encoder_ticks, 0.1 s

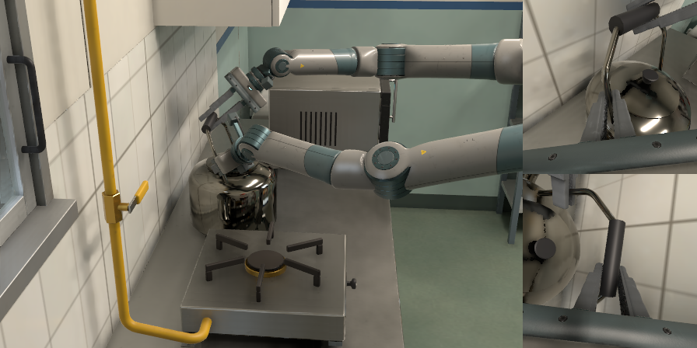R joints 81 30 -73 57 -105 41 -74, 973 -228 1143, 74 33 -59, 62 0 78, 26. L joints 72 0 -58 36 -97 42 -20, 923 -110 1061, 49 -67 -55, -68 -69 24, 10. Torso joints 816. Camera 596 1648 1845, 11 -90 -41, -99 -11 -1
2966,2385,1217,2691,853,2518,1210,26,2865,2049,1390,2463,949,2529,1821,10,816

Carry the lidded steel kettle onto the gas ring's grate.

2988,2391,1217,2706,849,2541,1224,0,2878,2067,1380,2507,938,2543,1870,0,816
